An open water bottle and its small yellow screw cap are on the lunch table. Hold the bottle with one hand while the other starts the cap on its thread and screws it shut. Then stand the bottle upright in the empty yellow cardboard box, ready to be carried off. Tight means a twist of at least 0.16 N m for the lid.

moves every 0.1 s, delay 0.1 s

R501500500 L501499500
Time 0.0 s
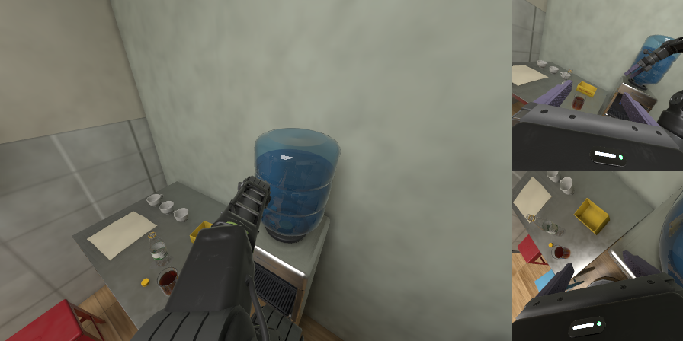C530 R476631361469591529586514549110e486553260 L389630275531507595594483471110e409595143

R501500500500499500500
R499500500500497499500
R497499500500493498500e509496504
R494499500500487496500e517493508
R491498500500482494500e523492512
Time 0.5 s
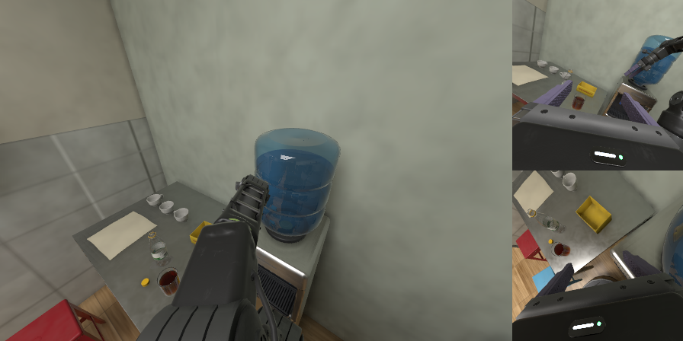C530 R475631361469592525580511558110e490551261 L389630275531507595594483471110e409595143

R488498501501478493500e526492516
R486497503502473492500e529491521
R482496506504469491500e532492527
R478495509506466491500e532494532
R472493512507464491500e530496538
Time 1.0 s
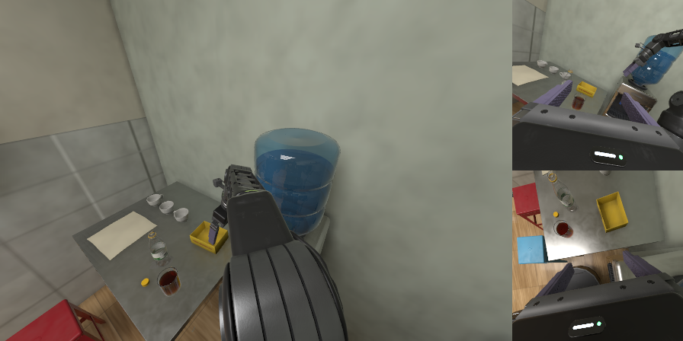C530 R467629363473595516546498589110e503547270 L389630275531507595594483471110e409595143

R466492515509462492500e526499543
R460491517512460493500e520503546
R452490518514460494500e514506548
R445489516515461495500e506508549
R440488513516463496500e497511547
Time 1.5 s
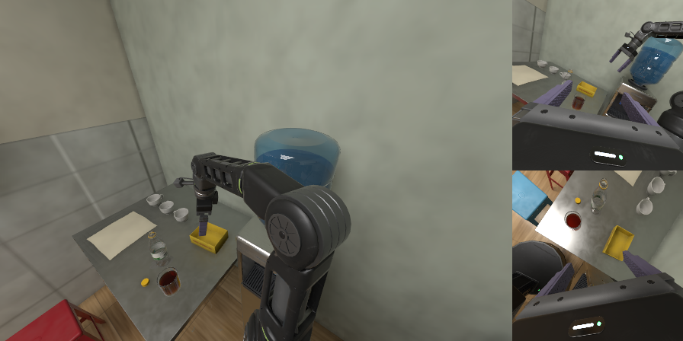C530 R441624372476595518464474590110e516549300 L389630275531507595594483471110e409595142

R435486510517464498500 L501500500
R433486505517467499500
R434486500517470501500
R436486496516473502500e476512526
R441487492514477502500
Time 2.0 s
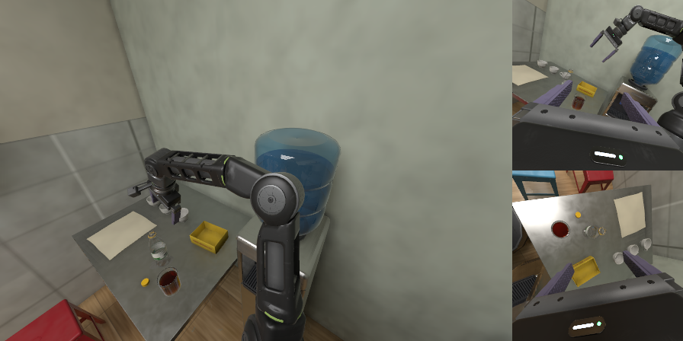C530 R404617375464589528421455541110e507557322 L389630275531507595594483471110e409595142

R448489489512481502500
R457491489511484502500
R467492490509488502500
R477494492506492502500
R487496495503495502500
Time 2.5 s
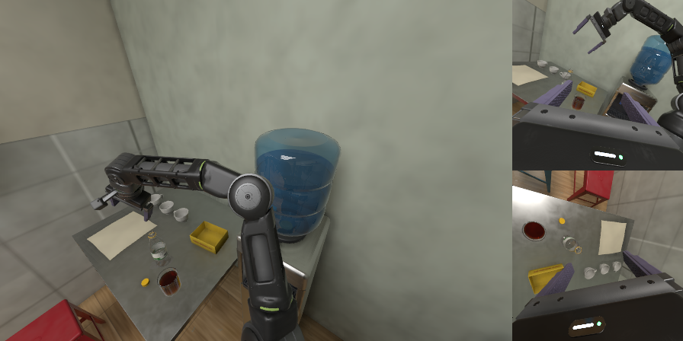C530 R382613370454583532415449509110e496562328 L390630275531507595594483471110e409595142

R495498498501498501500
hold
hold
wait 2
R502499500
R503499500
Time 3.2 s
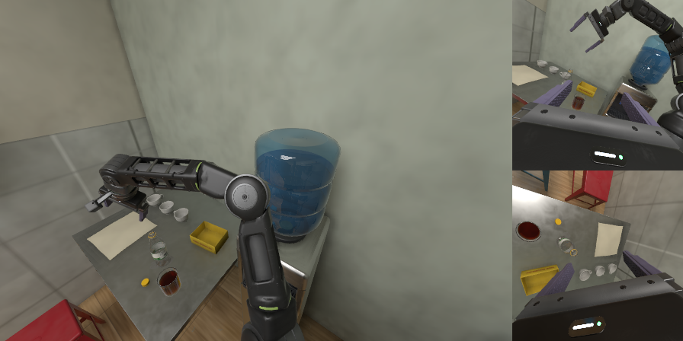C530 R380613369453582532415448507110e495562328 L389630275531507595594483471110e409595142

hold
hold
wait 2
L498499500499499501500
L493497499498497502500
L487495499496495504500
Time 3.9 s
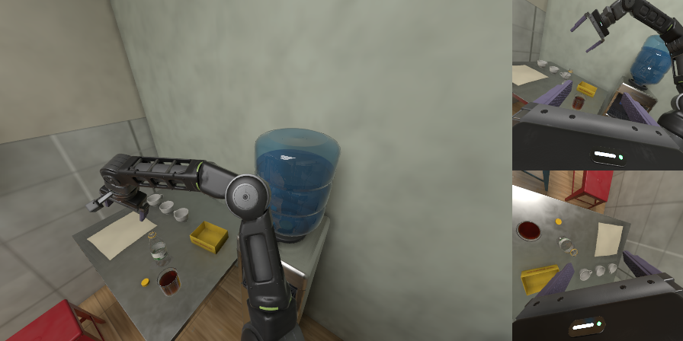C530 R381612369453582532415448508110e495562328 L389630275530508595595483472110e410594142

L481493500494493506500
R502499500 L476490500493492508500e512479505
L472487500491490509500e514476507
L469483501490488510500
L469481503490487511500
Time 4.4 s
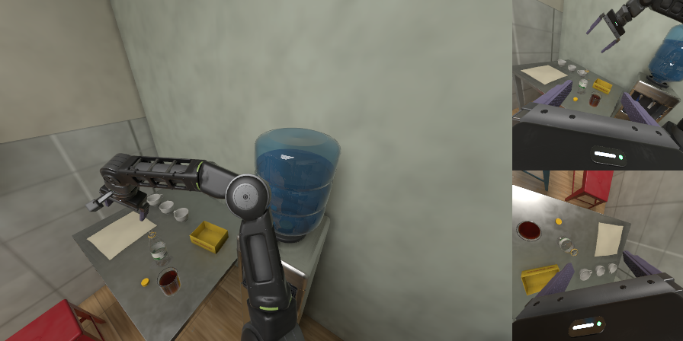C530 R381612369453582532415448508110e495562328 L375625275512524596599494489110e417580147

L469479506489486512500
L471477511489486512500
L475477517489486512500
L479480523490487512500
L485485531491489512500
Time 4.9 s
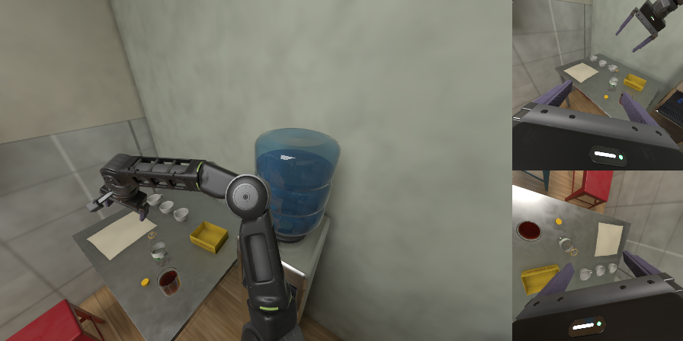C530 R381612369453582532415448508110e495562328 L359613281481543588598517513110e428560163

L490491539492490511500
L497500546492492509500
L504510552494494507500e504483559
L511521555496495505500e498490559
L516533554497496501500e491497556
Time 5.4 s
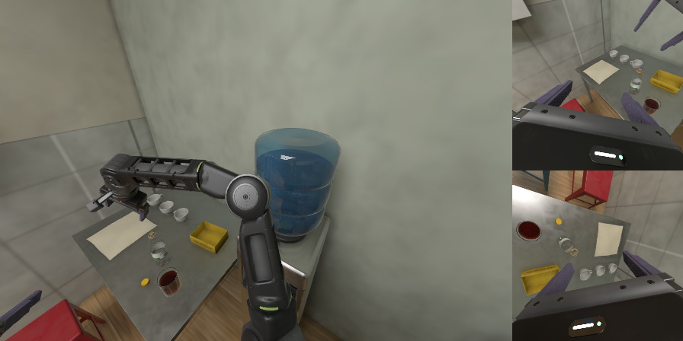C530 R381612369453582532415448508110e495562328 L356612303462550578591534523110e431550186

L523538554498498499500e487503553
L528545551500498496500e484509550
L532547547502498494500e482514546
L534547540502499492500e480517540
L534545535503499491500e478520535
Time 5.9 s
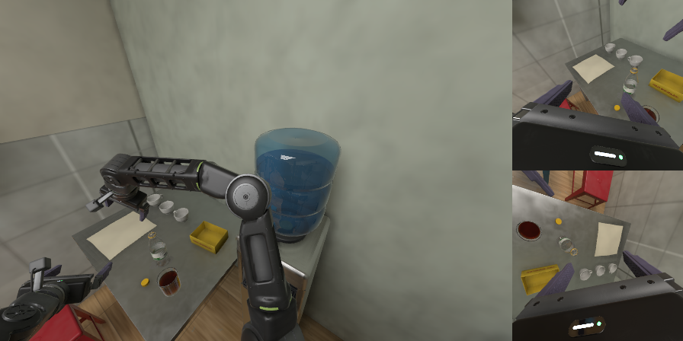C530 R381612369453582532415448508110e495562327 L370638334461555574592529527110e422555220

L534541529504498490500e478521530
Re500503504 L532536524504498489500e480522525
L529530519504498490500e482521520
L525524515503498491500e484519516
L521518511503498492500e487516512
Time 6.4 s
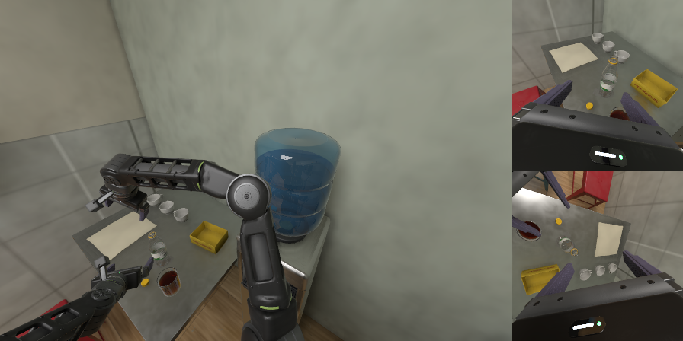C530 R381612369453582532415448508110e496562328 L388659349469557576594509532110e412566233

L516513508503498494500e490513509
L511508505502499496500e493509505
L505503501501499498500e496505502
hold
hold
